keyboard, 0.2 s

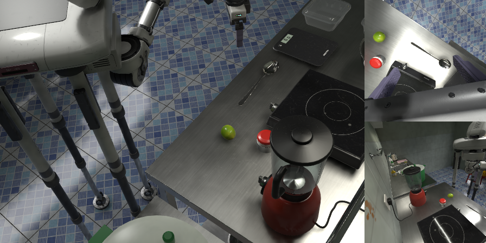R 80 881 1127, 0 100 0, -10 0 99, 110. Camera 1167, -9 76 65, 99 12 0

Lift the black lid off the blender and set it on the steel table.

-
